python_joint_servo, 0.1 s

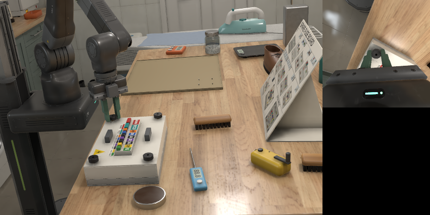R joints 42 34 99 0 46 -167, 337 -338 937, 1 0 -100, 83 56 0, 25. Torso joints 481. Base. Camera 651 -1546 1460, -12 92 -38, 99 9 -10
arm.servo_j([0.735, 0.600, 1.726, 0.003, 0.810, -2.907])
arm.gripper.move(0.025)
torso.move(0.481)
base.move(0.000, 0.000, 0.000)

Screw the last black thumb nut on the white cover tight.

arm.servo_j([0.734, 0.600, 1.724, 0.002, 0.812, -2.906])
arm.gripper.move(0.021)
